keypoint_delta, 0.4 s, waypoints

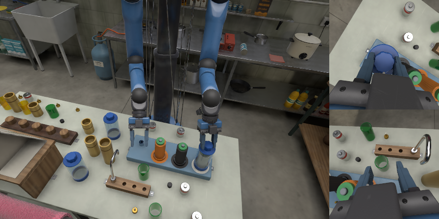R -75 732 503, 4 70 -71, -100 0 -6, 54. L 238 702 488, 7 90 -42, -99 0 -16, 43. Base. Camera 925, 4 70 71, 100 -6 0

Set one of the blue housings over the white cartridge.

R500500500 L502502499507500502488501499 B500500500
